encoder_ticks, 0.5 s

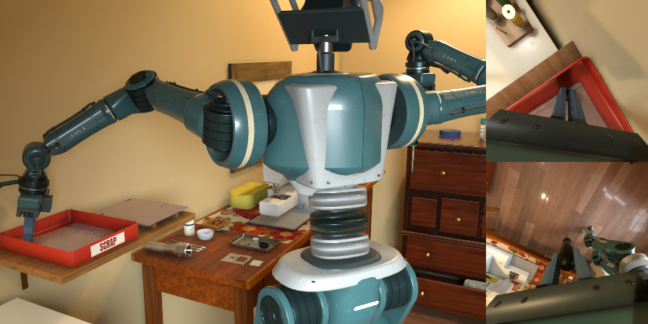R joints 79 111 -45 124 -66 115 -57, 213 -450 1205, 0 0 -100, -97 24 0, 25. L joints 102 12 120 82 -107 -50 -10, 389 610 953, 4 18 -98, 98 -21 0, 6. Torso joints 470. Base. Camera -865 632 1382, 88 -42 -21, -44 -90 -2
2942,3316,1533,3459,1299,3360,1404,25,3213,2183,3413,2986,834,1483,1940,6,470,0,0,2048

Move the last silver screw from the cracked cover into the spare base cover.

2943,3317,1532,3458,1299,3360,1402,0,3230,2177,3393,2991,822,1464,1943,0,470,0,0,2048
